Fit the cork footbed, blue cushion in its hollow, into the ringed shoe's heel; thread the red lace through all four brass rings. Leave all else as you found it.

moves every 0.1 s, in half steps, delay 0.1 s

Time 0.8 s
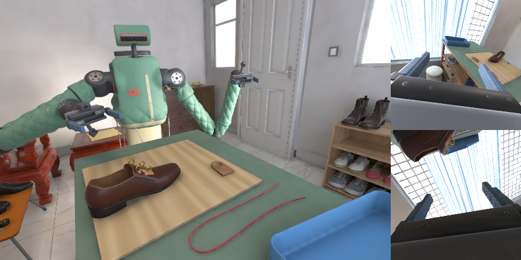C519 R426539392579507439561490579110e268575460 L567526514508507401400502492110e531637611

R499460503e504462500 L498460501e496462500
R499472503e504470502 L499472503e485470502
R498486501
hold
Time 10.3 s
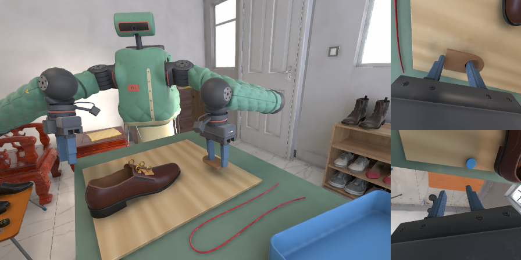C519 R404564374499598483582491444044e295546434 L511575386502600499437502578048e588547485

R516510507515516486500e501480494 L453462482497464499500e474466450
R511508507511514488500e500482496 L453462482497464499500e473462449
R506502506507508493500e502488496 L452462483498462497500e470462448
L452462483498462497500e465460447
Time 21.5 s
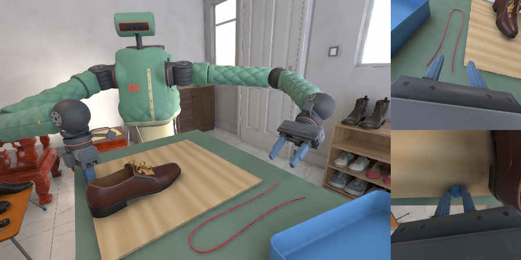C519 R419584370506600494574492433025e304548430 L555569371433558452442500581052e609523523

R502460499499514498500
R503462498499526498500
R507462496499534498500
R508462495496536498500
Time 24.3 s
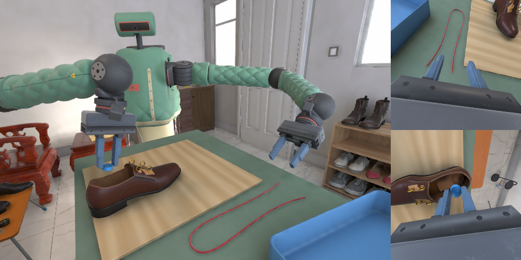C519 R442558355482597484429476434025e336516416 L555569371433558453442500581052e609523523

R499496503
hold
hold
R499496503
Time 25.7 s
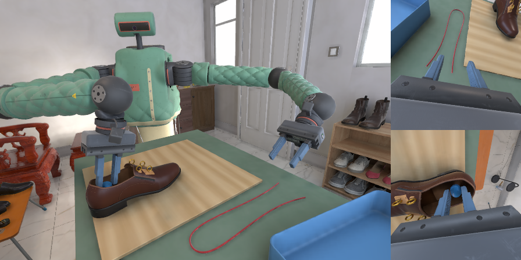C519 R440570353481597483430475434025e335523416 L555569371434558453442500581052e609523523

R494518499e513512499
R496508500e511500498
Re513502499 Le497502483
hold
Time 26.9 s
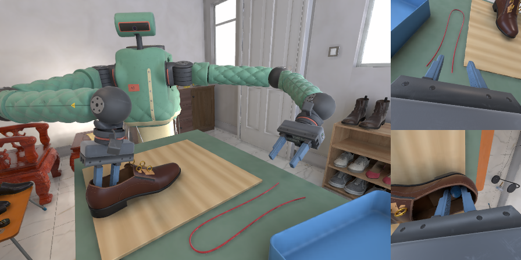C519 R439575352481597483430474434025e334524417 L555569371433558452442500581052e609522523

R499498503500500500505
hold
hold
hold
R499492503
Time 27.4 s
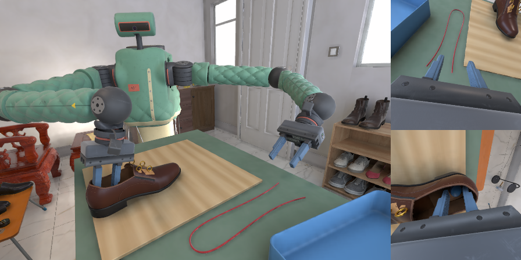C519 R439575352481597483430474434030e335524417 L555569371433558452442500581052e609522523

R500486504501500497500
R501486506
hold
hold
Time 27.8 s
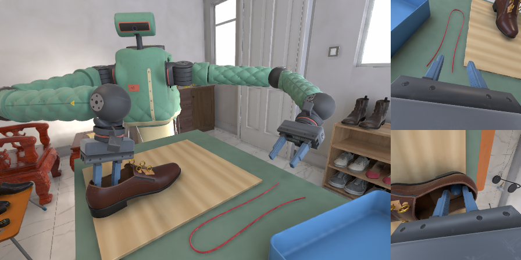C519 R439573352482597483429475434030e334524417 L555569371433558452442500581052e609522523

hold
R498496501500500500470
hold
hold
hold
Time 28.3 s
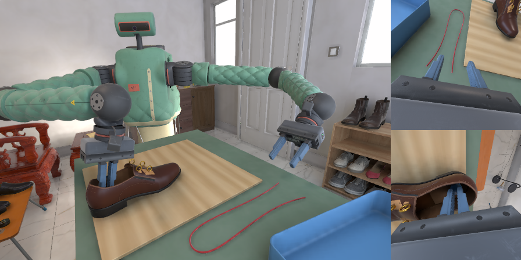C519 R439573352482597483429475434000e334524416 L555569371433558452442500581052e609522523

hold
hold
R497498502504500495500
R491500501511500488500
R487502498516500483500
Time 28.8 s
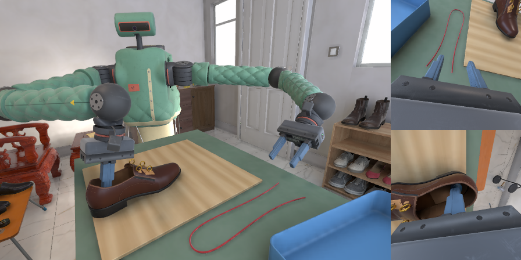C519 R439573352483597484429477433000e334524417 L555569371433558452442500581052e609522523

R489502497516500481500
R493504500514500484500
R497510502
R502510503
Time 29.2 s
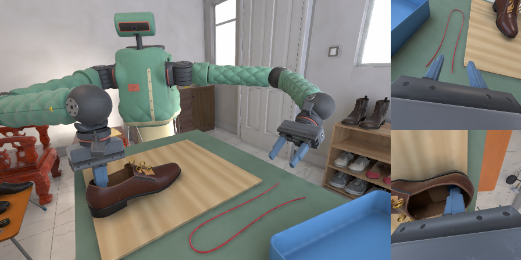C519 R437574351495600496427494432000e330529418 L555569371434558452442500581052e609522523

R505508504
R506500501
R504492500
R503494501
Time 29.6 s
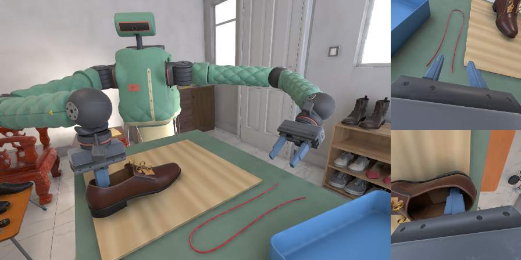C519 R438576352496600496427495432000e331530418 L555569372433558452442500581052e609522523

R501502502
R499506503
hold
R496504500
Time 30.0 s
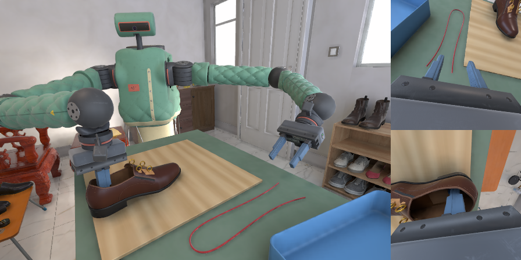C519 R439576351496600496427495432000e332530418 L555569371433558452442500581052e609522523

R492504498
R489502497
R486502497
hold
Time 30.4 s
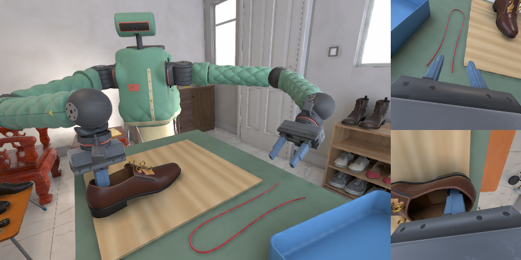C519 R438576351496600496427495432000e331531418 L555569371433558452442500581052e609522523

hold
R497498502
R497490502498500501500
R499476503494500506500
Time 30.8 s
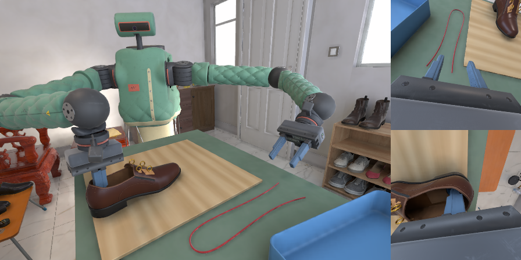C519 R437576351496600496427495432000e331531418 L555569371433558452442500581052e609522523

R503460508490500511500e525470491
R507446512489500512500e527458490
R512438516487500513500
R510450513490500511500
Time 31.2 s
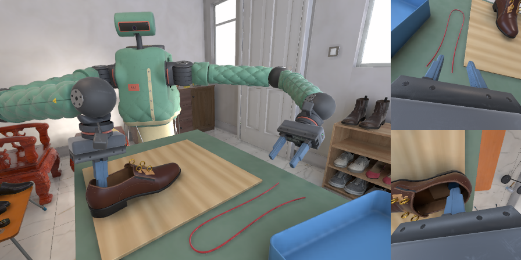C519 R438569351490599490428486432000e332524417 L555569371433558452442500581052e609522523

R504474507
R498494501498500501500
hold
hold
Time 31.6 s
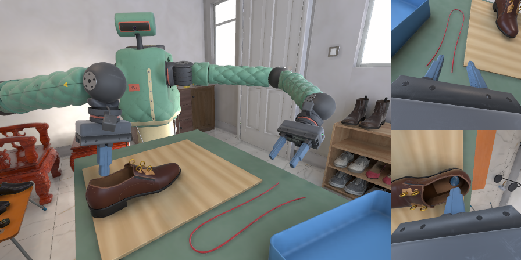C519 R440562353485598486429479433000e334520416 L555569371433558453442500581052e609522523

R499514498504500495500
R500532496508500490500
R497542492511500488500
R497540492511500488500
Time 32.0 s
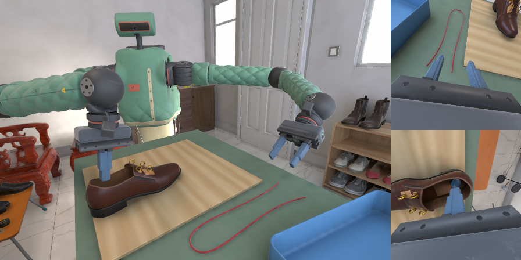C519 R440566352488599489428484432000e334523417 L555569372433558452442500581052e609522523

R498532497510500489500
R497522499506500491500
R497516502
R497512502
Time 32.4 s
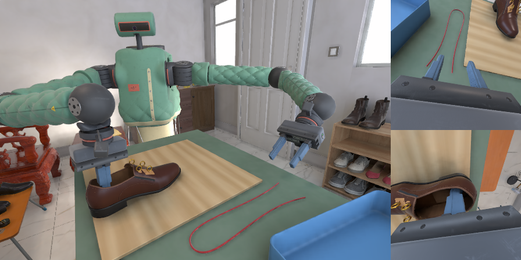C519 R440574351496600496427494432000e333530417 L555569371434558452442500581052e609522523

R497508502
R494506501
R491506501
R488506500
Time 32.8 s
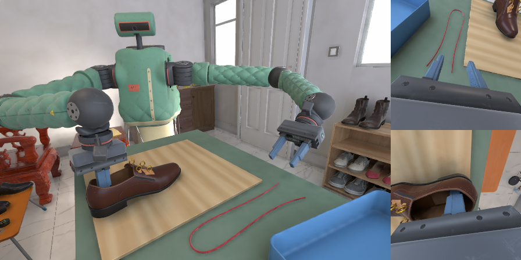C519 R439576351496600496427495432000e332531418 L555569372433558452442500581052e609522523

R487504501
R487504501
hold
hold
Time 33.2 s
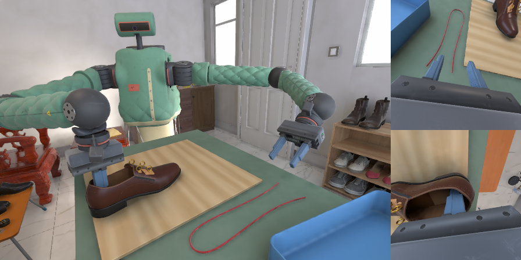C519 R438576350497600496427495432000e331531418 L555569371433558452442500581052e609522523

hold
R499504503
R501502502
R501494502499500503500
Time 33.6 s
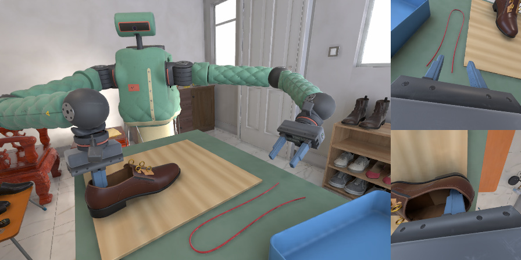C519 R437576350497600496427495432000e331531418 L555569371433558452442500581052e609522523

R500484504498500504500e522488493
R503468505493500507500e519472493
R506450506487500510500e525466491
R511438510487500513500e536464490
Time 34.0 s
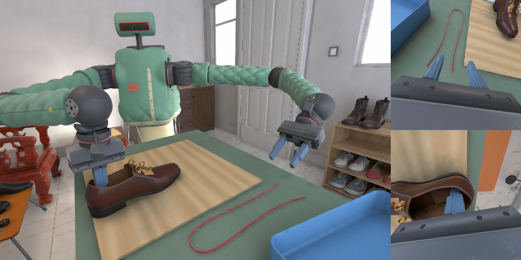C519 R438573350493600494427491432000e332527417 L555569371433558453442500581052e609522523

R514436510490500514500e537460491
R507460507494500509500
hold
R497498502
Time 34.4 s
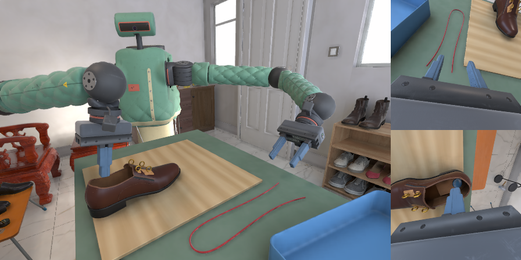C519 R441562352485598486429479433000e335519416 L555569372433558452442500581052e609522523

hold
R499492503499500498525 L496498500500500500472
R501478506 L483512492
R501462509 L470528481
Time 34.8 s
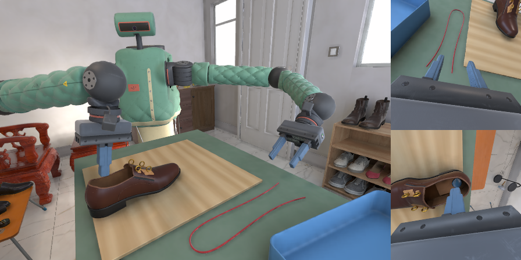C519 R440562352485598486429479433000e335519416 L555569371433558453442500581052e609522523

R500456512 L460540473500502500500
R499458510500502500500 L456544471
R498472508 L457540473
L467534481
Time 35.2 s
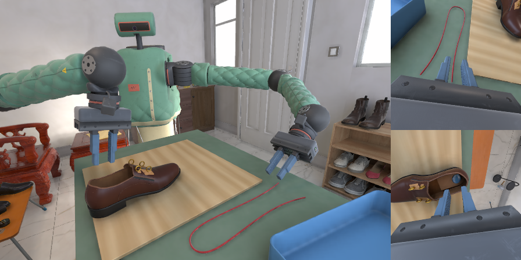C519 R441554354485598485428479433025e335515416 L547577366433558453443499582024e607526515

L478528490
L490520495
L494510499
hold
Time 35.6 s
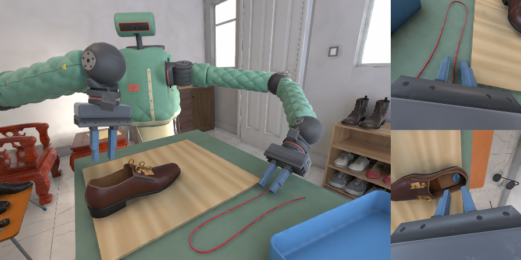C519 R441552354485598486428479434025e335515416 L542585362433558453443500582024e605529511

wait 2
L498496501
hold
L498494501
hold
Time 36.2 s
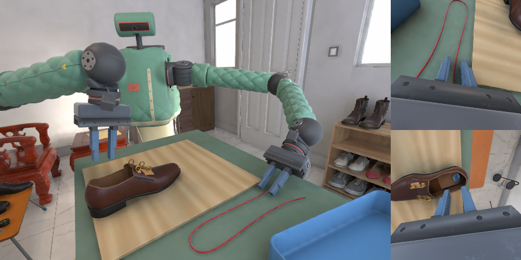C519 R441553354485598486428479434025e335515416 L542585362433558453443500582024e605529510

hold
hold
L498496501497500499482
hold
L498496504500500500500
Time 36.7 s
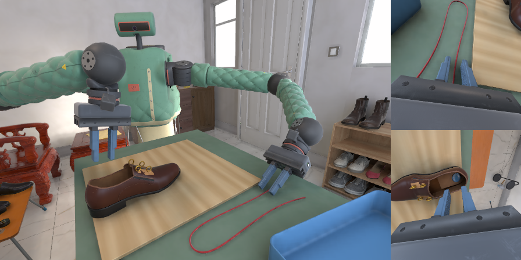C519 R441553354485598486428479434025e335515416 L542585362433557453443501582016e605529511

hold
hold
L498496501
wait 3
R495494526491496496535 L492484498506490494500
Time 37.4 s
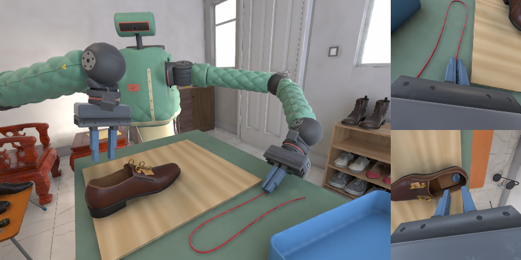C519 R441553354485598486428479434025e335515416 L542585362433557453443500582003e605529511

R492492552479490492500 L485470495509480488500
R485488571472488489500e440510514 L477454493511476484500
R487488574469486488500e438508515 L475454494514474484500
R497496568468486487500 L474456492515470486500e490462464
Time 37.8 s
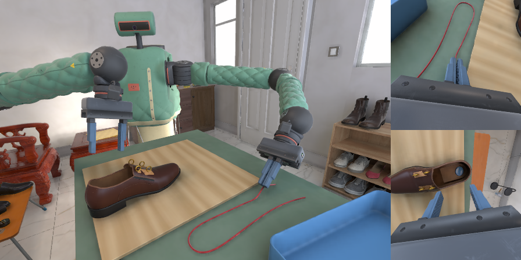C519 R439551365492595469431472433060e325516418 L539579360445566449431500573003e605523510

R509510553471486487500 L477466493518470487500e487468463
R518510541472488489500 L475460490518472487500e483468457
R520516532475490490500 L472470494518472487500e480472449
R522518524479490489500 L470472493519470488500
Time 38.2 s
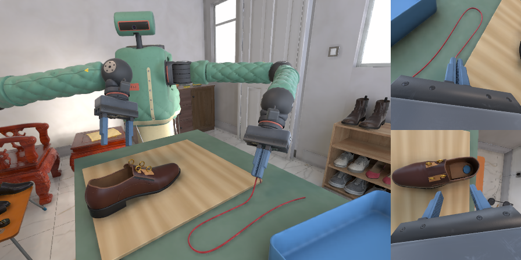C519 R442553376505585448435463433060e315517421 L534571359464577448417499556003e603515505

R518516514483492492500 L465472493520470490500
R517510508487494494500 L460474492520470490500
R514508503491496496500 L461480494520470490500
R508504502 L458484493521472492500
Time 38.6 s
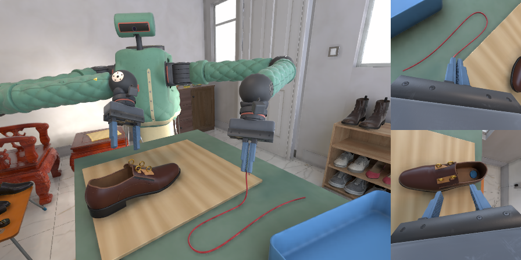C519 R446557379512578439437459434060e314523422 L526567356482587454407499536003e599509494

R504502502497498499500 L455484492520472495500
L454486493520470495500
L452486495520472495500
L451488493521472496500
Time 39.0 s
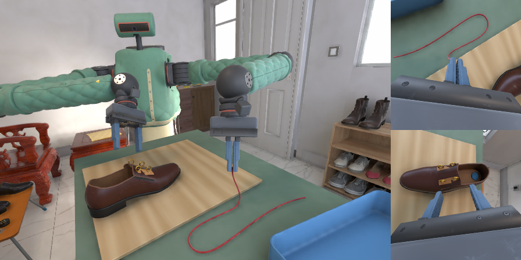C519 R447558378513577438437458435060e314524421 L517564354494594465401499514003e591505481

L449490494522470498500e439480425
L451490493522472501500
L449486494522472501500
L450488496523472502500
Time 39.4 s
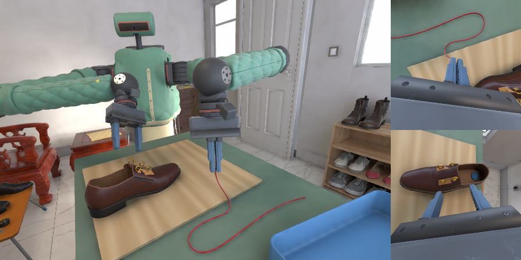C519 R447558378513577438437458435060e314523421 L507563352501598481400499493003e580500468

L446486493521472503500
L449488494521472503500
L446488493522470505500
L445488494520470506500
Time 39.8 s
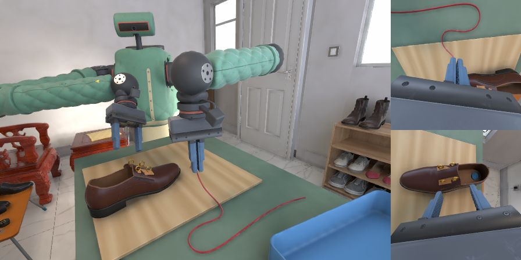C519 R447558378513577438437458435060e314523421 L496561350500600498404500471003e570498457

L446490496519472507500
L448492497518472510500
L446494496518472510500
L450496498518474510500
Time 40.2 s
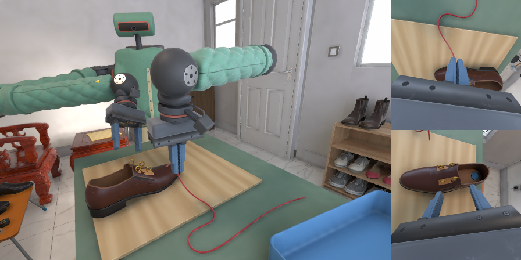C519 R447558378513577438437458435060e315523421 L484559349492599512413499450003e560499449

L452498499515476509500
L458500500512480509500e463518474
L465500501510484508500e467514478
L475500501506488506500
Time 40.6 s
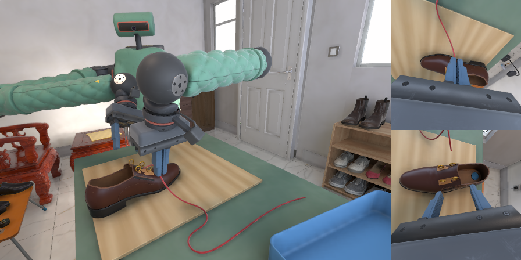C519 R447558378513577438437458435060e315523421 L475560348483596521423500437003e554501444

L482500502505492504500
L489498502502494503500
L495498503
hold
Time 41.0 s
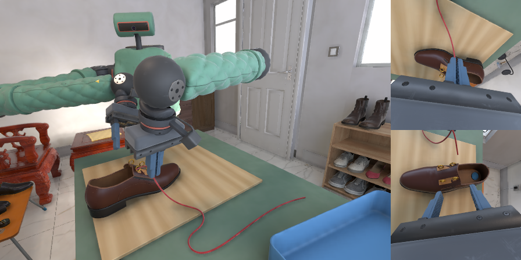C519 R447558378513577438437458435060e315523421 L472560348479595522427500432003e552502443

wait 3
L498498504
L499500506
L499504510
L498506513502500499500
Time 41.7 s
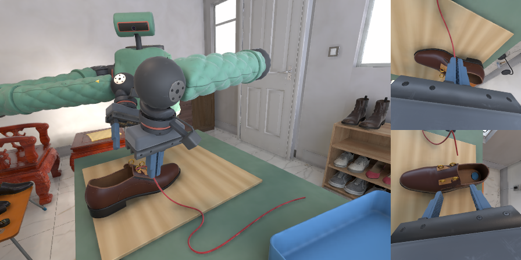C519 R447558378513577438437458435060e315523421 L472561348479595522427499432003e552503443

L498508513
L496506512
L497504511
L498502508
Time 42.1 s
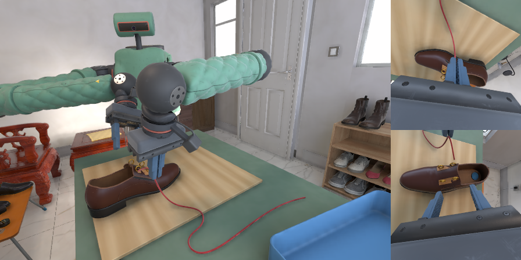C519 R447558378513577438437458435060e315523421 L472563351479595523427500432003e554504444

hold
hold
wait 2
L499496506
hold
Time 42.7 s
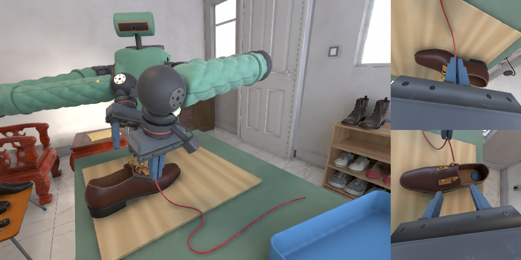C519 R447558378513577438437458435060e315523421 L471564352479595523427500432003e554504444

L499494506
L498494508
L495494510
L493494511
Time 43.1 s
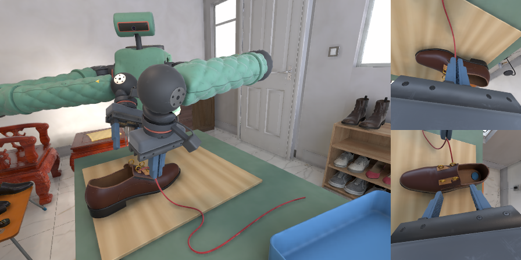C519 R447558378513577438437458435060e315523421 L472564353479595523427500432003e555504445

L493492511
L491492512
L490496514
L489502512
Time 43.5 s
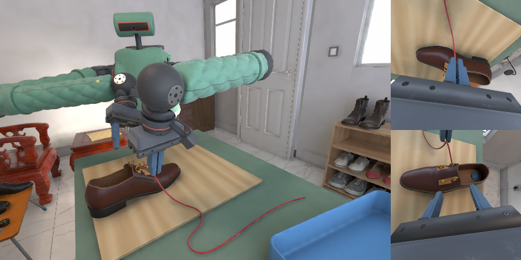C519 R447558378513577438437458435060e315523421 L470563355479595523427500432003e556503446

L492504505497502499500
L494502499496504498500
L494502499495506496500
L494504499493508493500
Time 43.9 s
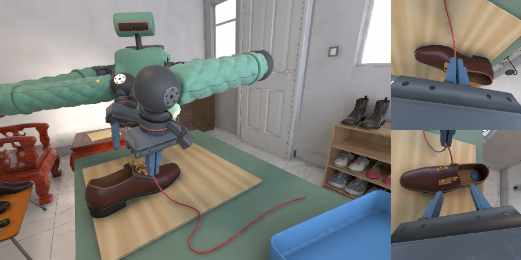C519 R447558378513577438437458435060e315523421 L469564356480596522426500433003e556504445

L493504497490510492500
L492506495486512490500
L492506495484512489500
L492506495483514487500
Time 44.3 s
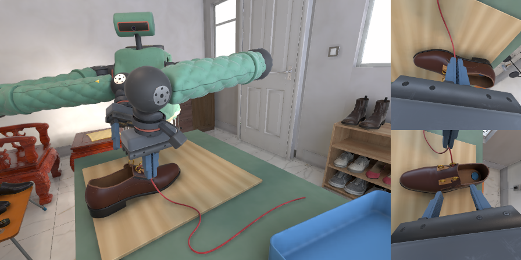C519 R447558378513577438437458435060e315523421 L468566354487598516421500439003e554502445

L490504499483516487500
L488504503485516491500
L486504508492518495500
L484506512497518499500
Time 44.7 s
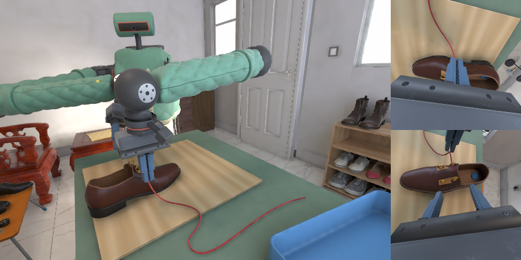C519 R447558378513577438437458435060e315523421 L466568354497600505414500448003e554500444

L485506514500518500500
L489504512500516500500
L491500508500510500500
L493500507500506500500
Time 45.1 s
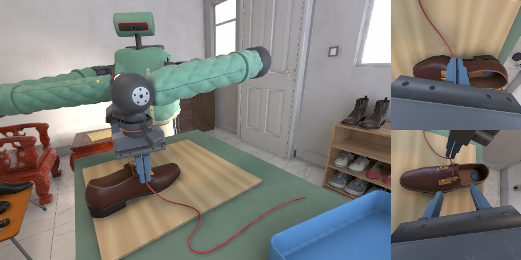C519 R447558378513577438437458435060e315523421 L463569356498600504408500460003e553501444

L494498506500504500500
hold
hold
L498498504
L495498508499500498500
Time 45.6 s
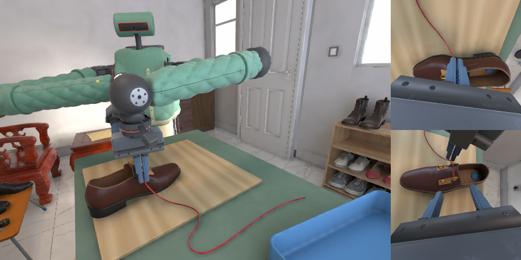C519 R447558378513577438437458435060e315523421 L463570357498600504407500463003e553501444

L494496509
L493494507
L494494506
L496494505
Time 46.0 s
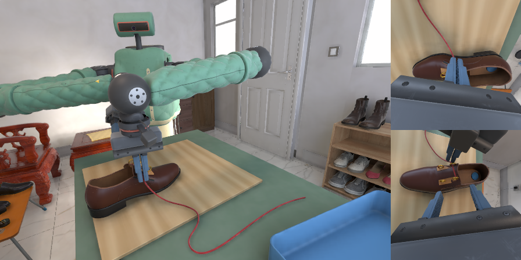C519 R447558378513577438437458435060e315523421 L462570358499600504407500463003e553501444

L496490505
L496486505
L496486505494494499500
L496488505490488495500
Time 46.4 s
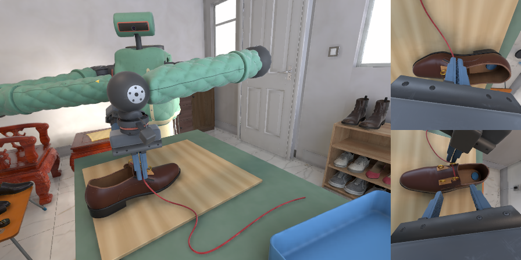C519 R447558378513577438437458435060e315523421 L461568358499600504407500463003e553500444

L496488505487486494500
L496488505487486494500e493490497
L496490505486484492500e490488495
L496490505486484492500e490490495
